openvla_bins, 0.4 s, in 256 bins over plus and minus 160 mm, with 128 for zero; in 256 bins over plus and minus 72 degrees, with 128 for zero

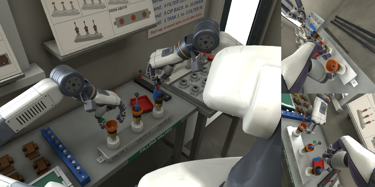R 58 -42 760, -7 62 78, -99 -16 4, 0, tips 15 41 124, 24 51 125, 6 53 125, -10 42 60, -21 40 54. L -97 93 751, 0 79 61, -84 33 -43, 46, tips 15 -16 124, 24 -77 125, 7 -77 125, -10 -40 66, -21 -39 60. Base. Camera 1484, 0 -79 -61

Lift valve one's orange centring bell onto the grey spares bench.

128 128 128 128 128 128 0 128 128 128 128 128 128 128 128 128 128 128 128 128 128 128 128 133 132 128 128 128 91 128 124 128 128 133 128 128 131 128 128 128 128 128 128 128 128 128 128
